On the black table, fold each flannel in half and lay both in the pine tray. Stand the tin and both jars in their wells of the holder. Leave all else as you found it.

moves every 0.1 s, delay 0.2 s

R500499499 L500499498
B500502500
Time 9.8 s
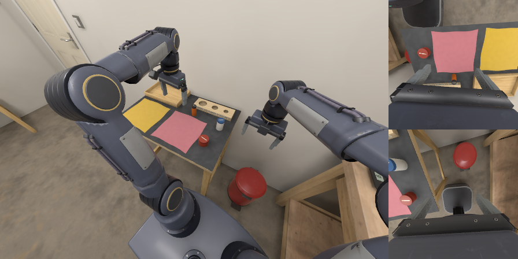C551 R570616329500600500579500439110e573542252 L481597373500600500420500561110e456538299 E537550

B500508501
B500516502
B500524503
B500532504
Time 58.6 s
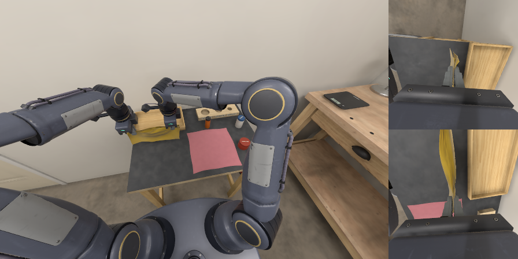C550 R477623356496598518481482596003e543545304 L433623348496598517481482597003e422541264 E490550

R490497557515500503500 L490497557515500503500
R491501556515500503500 L490501556515500503500
R490502557515500503500 L490502557515500503500
R490503554514500503500 L490503554514500503500
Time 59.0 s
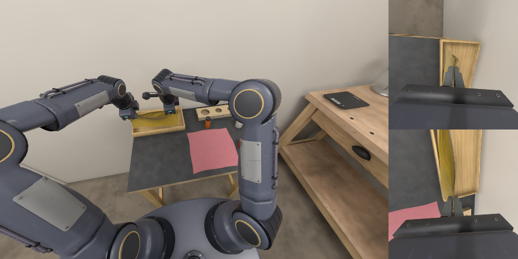C550 R473619379493593537483462591003e538550309 L429620371492593537483462591003e422544274 E490550

R491504550511500502500 L491503550512500502500
R493505544508500501500 L492505543508500501500
R494507534505500501500 L494508534
R496510525 L496511525502500501500
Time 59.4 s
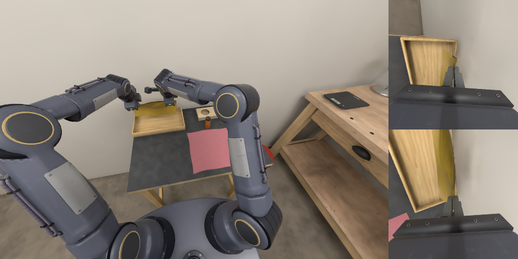C550 R469621402490584553484446583003e530557317 L425621394489584553484446583003e423551287 E490550

R497513517 L497515517
R498514511 L498518511
R499515505 L499519506
R501515501 L500518501
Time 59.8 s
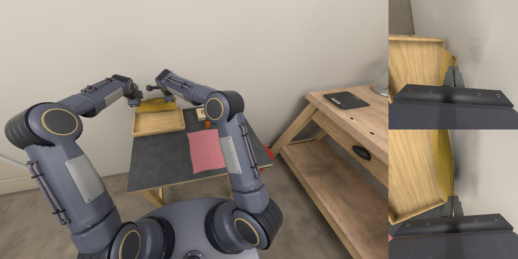C550 R467625414489582556485443581003e526566323 L423626405489582556485443581003e424558296 E490550

R502515492 L502516493
R504515485 L503515486
R505514478 L504514480
R505516474 L505516477
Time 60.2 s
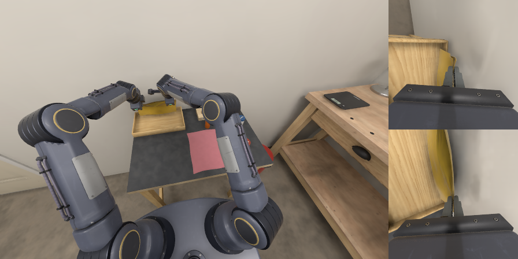C550 R467632414489582556485443580003e525568324 L422634406489582556485443581003e424560298 E490550

R505519473 L505517476
R506521473 L505518475
R506520474 L505517475
R505519475 L505516476
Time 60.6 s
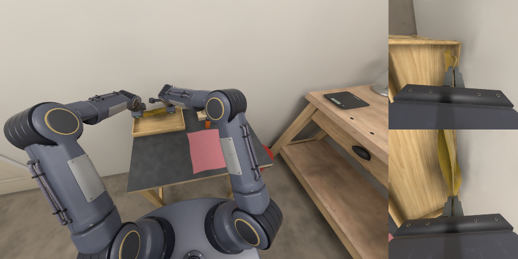C550 R468639405489582557485442580003e526562320 L424640398489582556485442580003e424556295 E490550

R505519479 L504516481
R504518484 L503516485
R502513490 L502513491
R502509494 L502508495
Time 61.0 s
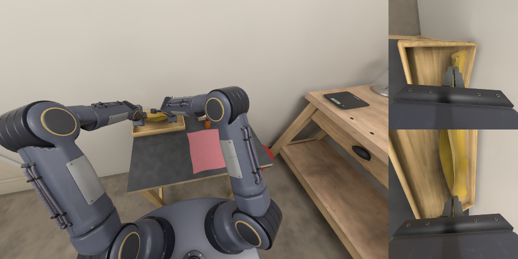C550 R470647396489582557485442580003e525559316 L426648389489582556485442580003e427553292 E490550

R501504498 L501503498
hold
hold
hold
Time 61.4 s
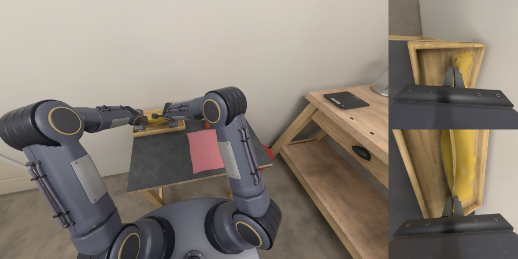C550 R471652393489582556485443580003e523559315 L426652386489582556485443580003e429553293 E490550

R501499499500500500513 L501499499500500500513
hold
hold
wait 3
R501497498 L501498498
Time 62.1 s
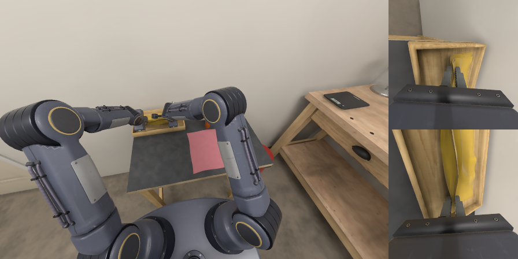C550 R471652393489582556485443581016e523559315 L426652386489582556485443581016e428553293 E490550

R501494495 L501495496
R502489491 L502489492
R503484487 L503483487
R508481483499500500500 L508480483499500500500
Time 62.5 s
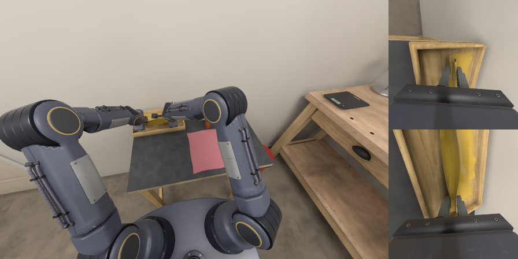C550 R471651392489582556485443580016e524558314 L426651386489582556485443581016e428553292 E490550

R514480480497500500500 L515480480498500499500
R524484478495500499500 L525485478495501499500
R535491477492501498500 L535491476492501499500
R544497477490501498500 L543496476489500498500
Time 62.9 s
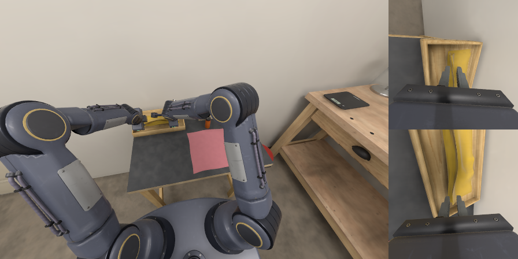C550 R474644386489583555485444581016e529552310 L429644380489583555485444581016e428548285 E490550

R549500476488500498500 L549499475488500498500
R551501476487500498500 L551500475487501498500
R552501475487501498500 L553501474487501498500
R550500476487501498500 L550501476487500497500
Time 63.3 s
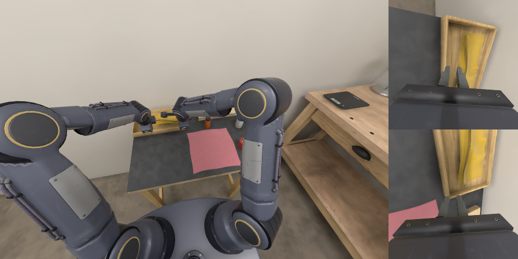C550 R490642377492589544484455588016e543547306 L445642370492590544484455588016e432545282 E490550

R551500475487500498500 L551501475487500497500
R551501476487500498500 L551500475487501497500
R550501476487501497500 L551500475488501498500
R549501476487501497500 L550501475488500498500
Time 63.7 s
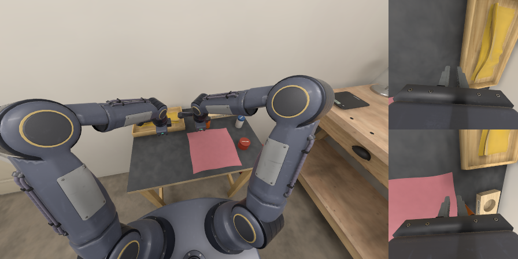C550 R511642367494596527483473595016e559544302 L466642360495596526483473595016e438545285 E490550

R549501476488500498500 L549502475488500498500
R548505477489500498500 L547505476489501498500
R542511480492500498500 L542511480492501498500
R536517482494501498500 L536517483495500498500
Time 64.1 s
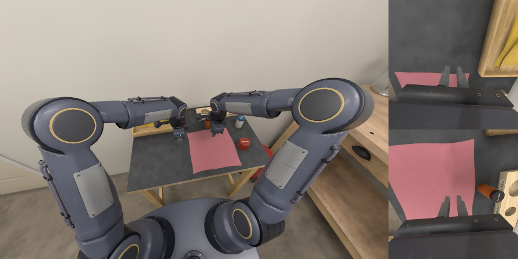C550 R532643357498600509483491598016e569543296 L487643350498600509483491598016e446547290 E490550

R529521487 L528521486497500499500
R521520490 L520520489
R513516493 L513516493
R507508496 L507509496
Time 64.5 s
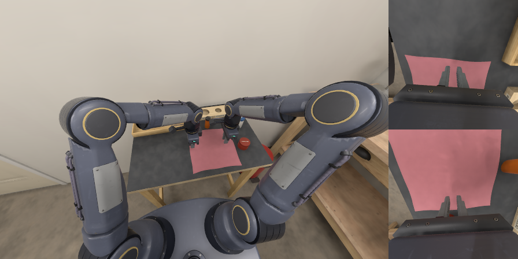C550 R547649351499600500484499599016e573543294 L503649343500600500484500599016e454551295 E490550

hold
R500500499500500500500
R499499499
hold
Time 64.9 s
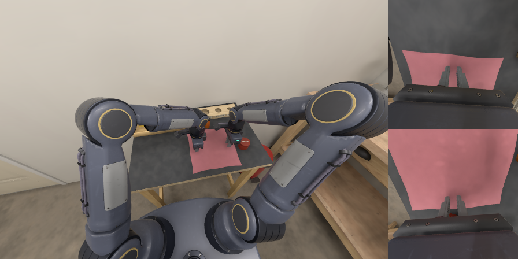C550 R551654349500600500484500599016e574544294 L507654341500600500484500599016e458553297 E490550

hold
hold
hold
R498499499 L498499499
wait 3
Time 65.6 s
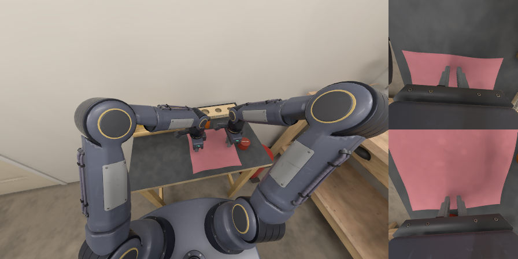C550 R551654349499600500484500599016e574544294 L506654341500600500484500599016e458553297 E490550

R499499500500499500540 L499500499500500500540
R498500500500499500540 L499501498500499500540
R498502501500498500540 L498502498500498500540
R498503500500499500540 L499503498500498500540
R499502500500499500540 L499503499500499500540
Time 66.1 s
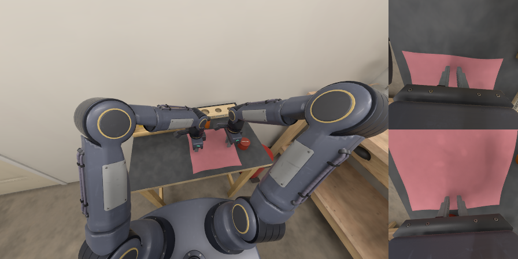C550 R550654349499600500483500599025e574544295 L506654341500600500484500599016e458553297 E490550

R499502499500500499533 L500503499500500500540
R500502499 L499503499500500500540
R500502498500500500500 L499503499500500500528
R500502499 L499503499
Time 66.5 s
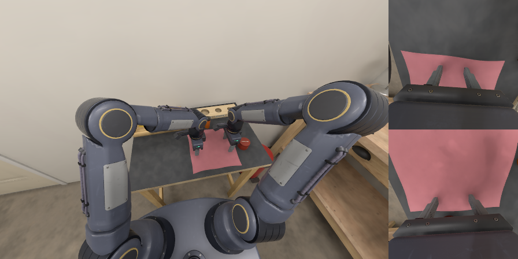C550 R550655350500600500482500598082e574545296 L506656341500600500482500598059e458553297 E490550

R499502499 L500503499
R499502500 L499503499
R499502499 L499503499
R500503499
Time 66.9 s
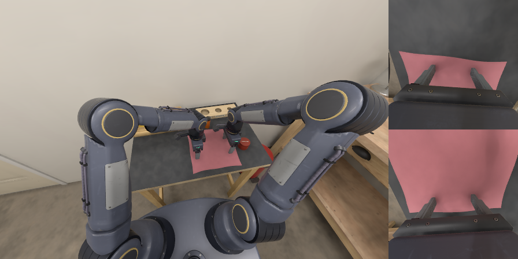C550 R550657349500600500482500598086e574545297 L506657341500600500482500598087e458554298 E490550

hold
hold
R500502499500500500490 L499503499500500500490
R500502499500500500490 L499503499500500500490
R500502499500500500490 L499503499500500500490
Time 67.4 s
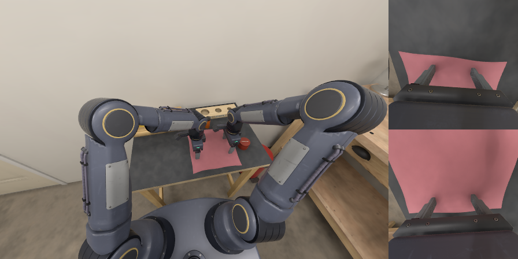C550 R550657350500600500482500598086e574545298 L506657341500600500482500598087e458554298 E490550

R500502499500500500490 L499503499500500500490
R499502499500500500490 L499503499500500500490
R499502499500500500490 L499503499500500500490
R499502499500500500490 L499503499500500500490
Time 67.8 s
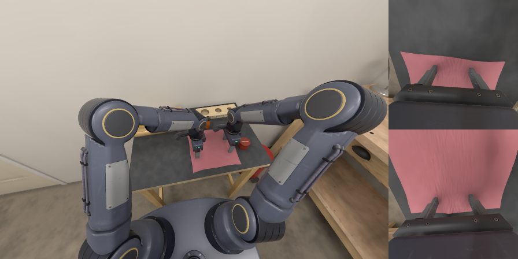C550 R550657350500600500482500598069e574545297 L506657341500600500482500598078e458554298 E490550

R500502499500500500490 L499503499500500500490
R500502499500500500490 L499503499500500500490
R500502499500500500490 L499503499500500500490
R500502499500500500490 L500503499500500500490
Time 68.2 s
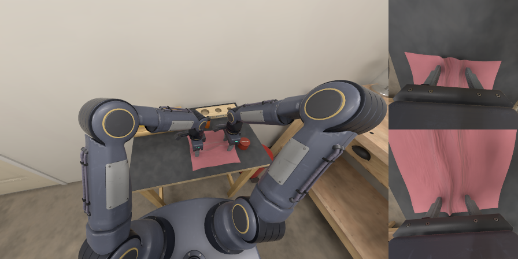C550 R550657350500600500482500598050e574545298 L506657342500600500482500598055e458554298 E490550

R500502499500500500490 L500503498500500500490
R500502499500500500490 L499503498500500499490
R500502499500500500490 L499503499500500499490
R499502499500500500490 L499503499500500500490
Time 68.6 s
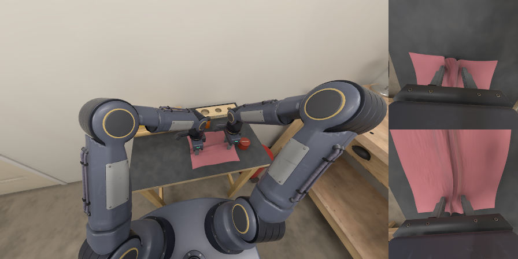C550 R550657350500600500482500598031e574545298 L506657341500600500482500598036e459554298 E490550

R499502499500500500490 L499503499500500500490
R500502499500500500491 L499503498500500500490
R500502499500500500495
R500502499500500500503 L499503499500500500497
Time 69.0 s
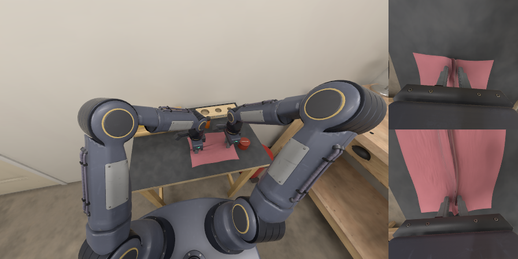C550 R550657350500600500482500598013e574545298 L506657342500600500482500598018e458554298 E490550

hold
hold
hold
hold
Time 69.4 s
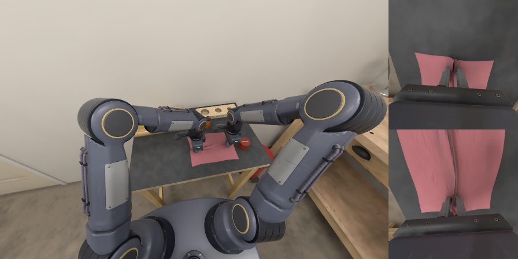C550 R550657350500600500482500598015e574545298 L506657341500600500482500598015e458554298 E490550

R500499499 L500499499
hold
hold
L499500499
R499500499
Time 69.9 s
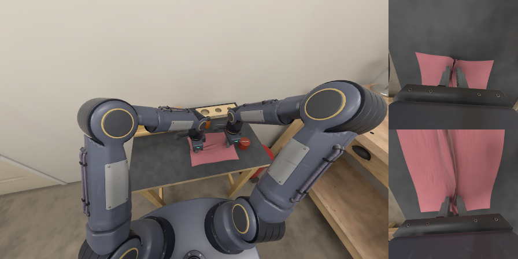C550 R550657350500600500482500598016e574545297 L506657341500600500482500598015e458554298 E490550

R499500499500500500496 L499500499500500500496
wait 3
R499500499500500500497 L499500499500500500506
L499500499500500500506
R499499499501500500497
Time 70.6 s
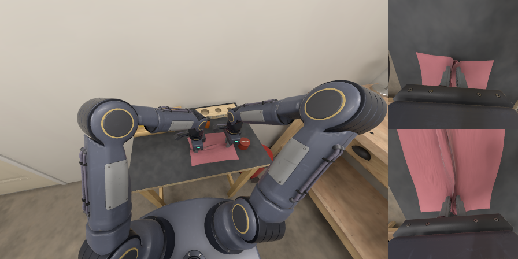C550 R550657350500600500482500598012e574545297 L506657341500600500482500598013e458553298 E490550

L499500499500500500506
R500500499500500500497
L500501498500500500506
hold
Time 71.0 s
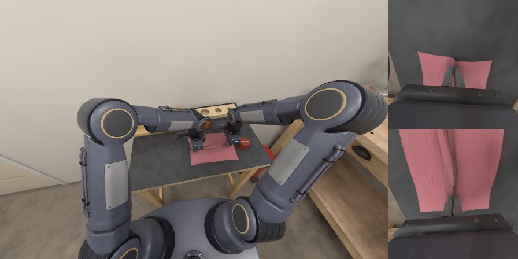C550 R550657350500600500482500598003e574545297 L506657341500600500482500598006e458553298 E490550

R500500499500500500506 L500500498500500500506
hold
hold
R500499499
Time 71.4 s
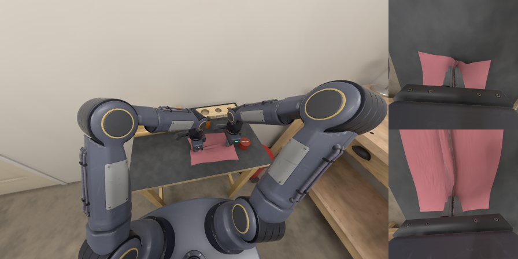C550 R550657350499600500482500598003e574545297 L506657341500600500482500598004e458553298 E490550

R500495499 L499496499
R499490499 L499490499
R499481499 L499481499
R499473499 L499473499
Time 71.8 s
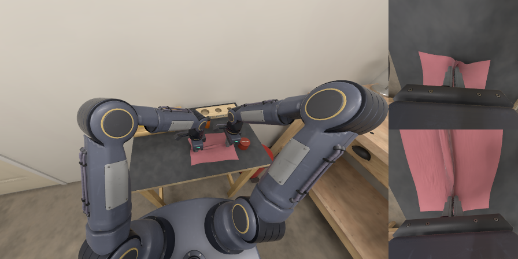C550 R550656349499600500482500598003e574545297 L506657341500600500482500598004e458553297 E490550

R499474499 L499474499
R499481499 L499481499
R499490499 L500490499
hold
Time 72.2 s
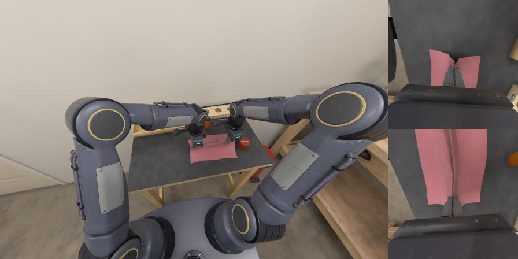C550 R550647350499600500482500598003e575543291 L506648341500600500482500598004e456550294 E490550

R500499499
hold
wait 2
R499493499 L499493499
R499484499 L499485500
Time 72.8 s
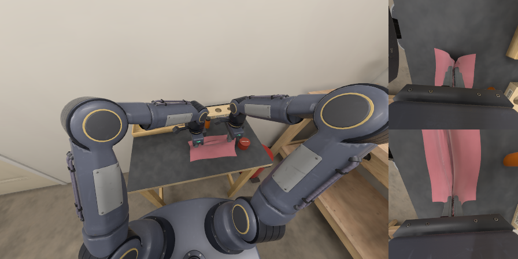C550 R550645350499600500482500598003e575542290 L506645341500600500482500598004e455550293 E490550

R498472499501500499500 L497472500
R495465500 L494465500
R483466503502500500500 L483466504502500501500
R470472508504499501500 L470472508504500501500
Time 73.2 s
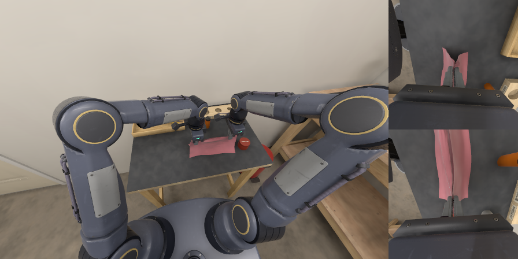C550 R550638350500600500482500598003e575541286 L505638341500600500482500598004e454548291 E490550

R457481512506499501500 L457482512505500501500
R448487515507500501500 L447487515506500501500
R445491516507500501500 L444491516507499502500
R443491517507499502500 L443490517508499502500
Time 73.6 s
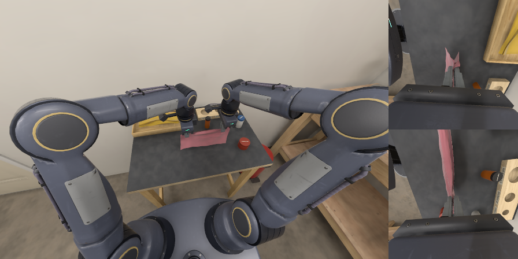C550 R536627354499600506482494598003e573540285 L492627345499600506482494598004e447544285 E490550

R443490517507499502500 L444490516508500502500
R445490516507500502500 L445491516507500502500
R444490516508500501500 L444491516507499502500
R445491517508499501500 L444491516507499501500
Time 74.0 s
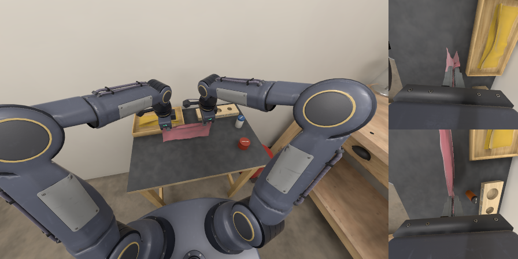C550 R514624361497599515481484597003e566542294 L470624352497599516482484597004e436542278 E490550

R448492519508499502500 L448491518508500501500
R450492522509500502500 L450492522509500502500
R456495531511500502500 L456495531511499503500
R464498541513500503500 L463498540512499503500
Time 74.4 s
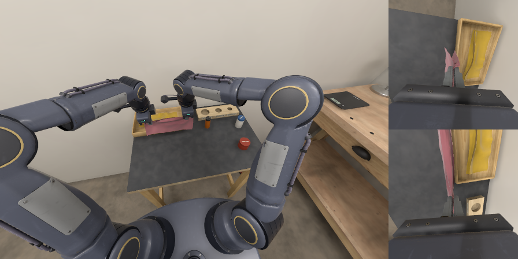C550 R491620369495596526481474595003e553544303 L447620360495596526481473595004e429542273 E490550

R470501550514499504500 L470500549514500503500
R474502554515499503500 L473502553515500503500
R478503553514500503500 L477503552515500503500
R480503550513500503500 L480503550513500503500
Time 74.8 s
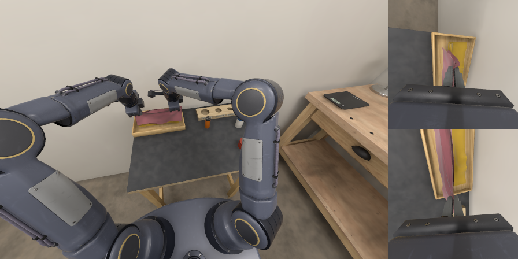C550 R476620386491590542482457589003e541550310 L432620377492590542482457589004e426544277 E490550

R485504544510500502500 L485503544509500502500
R490504538506500501500 L490504537505500501500
R496503527 L495503526503500500500
R499502516 L499502515
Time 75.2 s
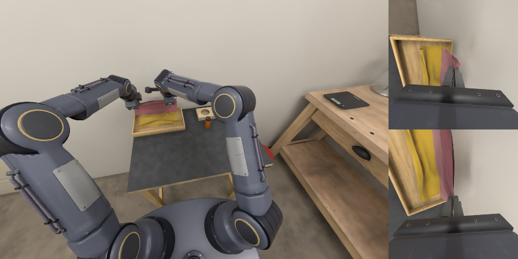C550 R468622406489583555483444581003e530558318 L424622397489583555484444581004e425551288 E490550

R500500506 L500500506
R501500501
hold
hold
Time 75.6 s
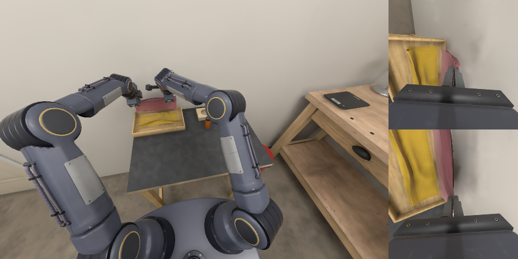C550 R467623412489582556484443580003e527564322 L423623403489582556484443580004e425555294 E490550

hold
L501499499
hold
R502499499501500500500 L502498499
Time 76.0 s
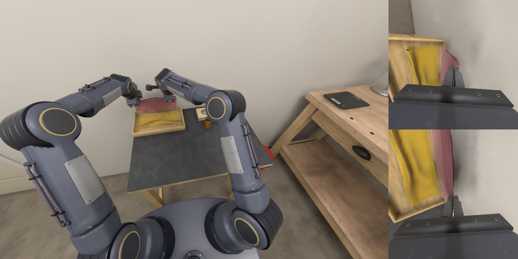C550 R467623412489582556484443580003e527564322 L423623403489582556484443580004e425555294 E490550

hold
L502499499
hold
R501499499
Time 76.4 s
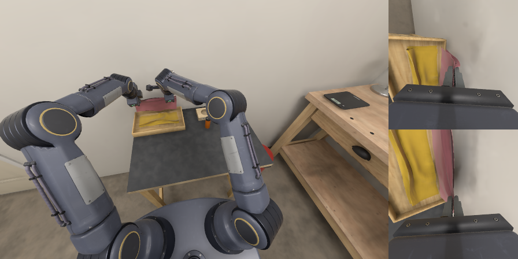C550 R467623412489582557484442580003e527564322 L423623403489582556484443580004e425555294 E490550

hold
hold
hold
hold
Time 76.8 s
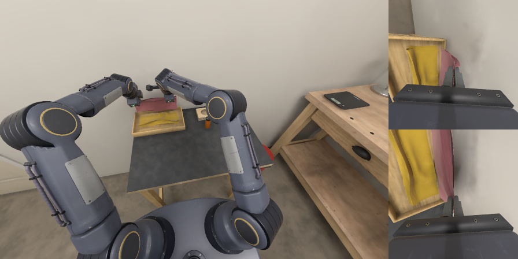C550 R467623412489582557484442580003e527564322 L423623403489582556484443580004e426555294 E490550

hold
hold
hold
R501501500 L501502500
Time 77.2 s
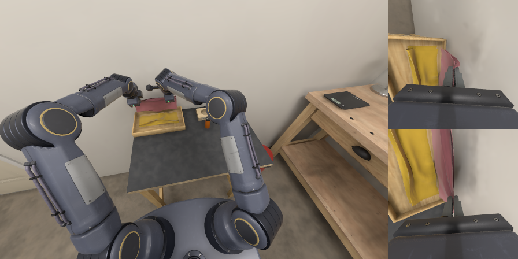C550 R467623412489582557484442580003e527564322 L423623403489582556484443580004e426555294 E490550

R500504501 L500506500
R500509503 L500512501
R500513504 L500516501
R501515502 L501519499
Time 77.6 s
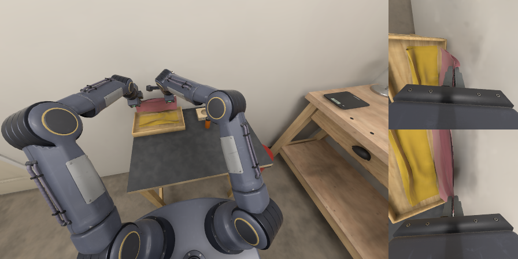C550 R467624412489582557484442580003e527565322 L423625403489582556484443580004e426555294 E490550

R502516497 L502518495
R504516489 L503517488
R505516483 L504516483
R504519479 L504518480
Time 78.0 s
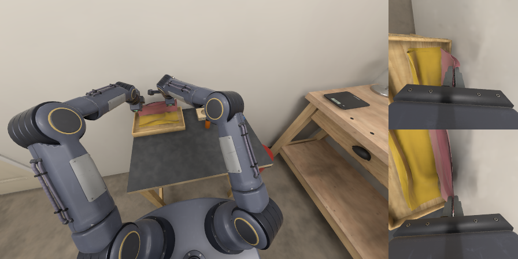C550 R467631413489582557484442580003e526566323 L424633403489582556484443580004e426557296 E490550

R504522478 L504520480
R504525478 L504522481
R505525478 L504522481
R505523478 L504519481
